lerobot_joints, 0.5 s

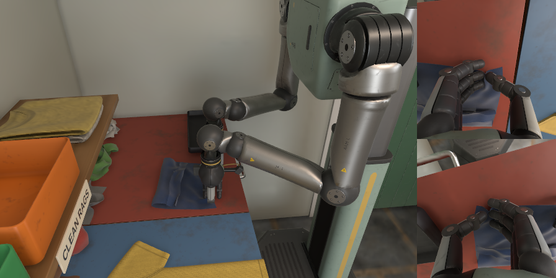R joints -4 6 -35 113 14 -105 -60, 372 -57 816, 1 2 -100, 14 99 2, 2, tips 0 -8 139, 23 11 144, 0 12 144, -23 12 144. L joints -2 8 -31 112 24 -107 -90, 396 104 815, 0 -3 -100, 13 99 -3, 2, tips 0 7 139, 23 -12 144, 0 -12 144, -23 -12 144. Torso joints 812. Base. Camera 444 830 1511, -5 -84 -54, -100 7 -3
{"right_j1.pos": -3.6, "right_j2.pos": 6.0, "right_j3.pos": -35.0, "right_j4.pos": 112.7, "right_j5.pos": 13.7, "right_j6.pos": -105.5, "right_j7.pos": -59.7, "right_grip.pos": 2, "right_thumb_x.pos": 0.0, "right_thumb_y.pos": -7.9, "right_thumb_z.pos": 139.2, "right_index_x.pos": 23.0, "right_index_y.pos": 11.1, "right_index_z.pos": 144.1, "right_middle_x.pos": 0.0, "right_middle_y.pos": 12.0, "right_middle_z.pos": 144.2, "right_ring_x.pos": -23.0, "right_ring_y.pos": 11.5, "right_ring_z.pos": 144.1, "left_j1.pos": -2.2, "left_j2.pos": 7.7, "left_j3.pos": -30.5, "left_j4.pos": 111.7, "left_j5.pos": 24.4, "left_j6.pos": -106.5, "left_j7.pos": -90.0, "left_grip.pos": 1, "left_thumb_x.pos": 0.0, "left_thumb_y.pos": 6.9, "left_thumb_z.pos": 139.1, "left_index_x.pos": 23.0, "left_index_y.pos": -12.1, "left_index_z.pos": 143.8, "left_middle_x.pos": 0.0, "left_middle_y.pos": -12.4, "left_middle_z.pos": 144.2, "left_ring_x.pos": -23.0, "left_ring_y.pos": -11.7, "left_ring_z.pos": 144.0, "t1.pos": 811.5, "forward.pos": 0.0, "left.pos": 0.0, "turn_left.pos": 0.0}

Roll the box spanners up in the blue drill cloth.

{"right_j1.pos": -3.4, "right_j2.pos": 5.6, "right_j3.pos": -35.3, "right_j4.pos": 111.8, "right_j5.pos": 13.7, "right_j6.pos": -105.0, "right_j7.pos": -59.5, "right_grip.pos": 0, "right_thumb_x.pos": 0.0, "right_thumb_y.pos": -2.9, "right_thumb_z.pos": 138.5, "right_index_x.pos": 23.0, "right_index_y.pos": 6.3, "right_index_z.pos": 143.1, "right_middle_x.pos": 0.0, "right_middle_y.pos": 6.2, "right_middle_z.pos": 143.7, "right_ring_x.pos": -23.0, "right_ring_y.pos": 6.2, "right_ring_z.pos": 143.4, "left_j1.pos": -2.0, "left_j2.pos": 7.3, "left_j3.pos": -30.8, "left_j4.pos": 110.9, "left_j5.pos": 24.3, "left_j6.pos": -106.0, "left_j7.pos": -89.7, "left_grip.pos": 0, "left_thumb_x.pos": 0.0, "left_thumb_y.pos": 0.5, "left_thumb_z.pos": 138.2, "left_index_x.pos": 23.0, "left_index_y.pos": -6.0, "left_index_z.pos": 143.4, "left_middle_x.pos": 0.0, "left_middle_y.pos": -6.0, "left_middle_z.pos": 143.4, "left_ring_x.pos": -23.0, "left_ring_y.pos": -6.2, "left_ring_z.pos": 143.1, "t1.pos": 811.3, "forward.pos": 0.1, "left.pos": 0.0, "turn_left.pos": 0.0}
